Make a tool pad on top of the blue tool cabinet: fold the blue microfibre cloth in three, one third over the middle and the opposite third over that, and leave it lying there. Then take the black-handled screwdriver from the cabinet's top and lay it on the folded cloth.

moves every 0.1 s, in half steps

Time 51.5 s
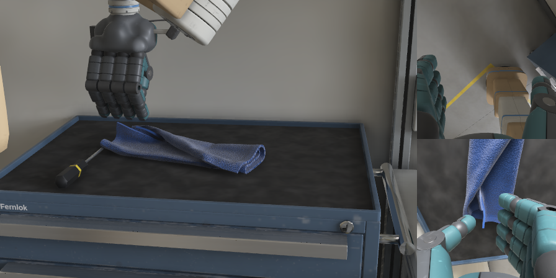C518 R457578541499600496464496407040t500466680i543532684m514532684r486532684l457532684e494521469 L266576468499600500583500556157t500597680i543407683m514407683r486407683l457407683e305523394

R501542485485500506500
R502536488490500503500
R503528492
R501522498
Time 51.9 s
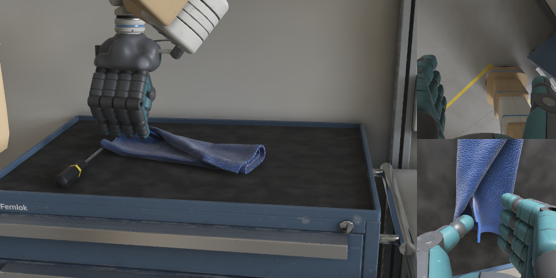C518 R457587540496599488465488407045t500463680i543534684m514534684r486534684l457534684e490523469 L266577468499600500583500556157t500597680i543407683m514407683r486407683l457407683e305523394

R499520502
R501512509
R502504518
R501498522
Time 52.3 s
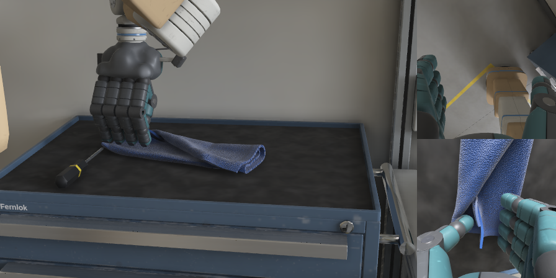C518 R457590543496599489465488407045t500463680i543534684m514534684r486534684l457534684e487524470 L266576468499600500583500556157t500597680i543407683m514407683r486407683l457407683e305523394

R501494522
R502494520
R502494518
R502494518
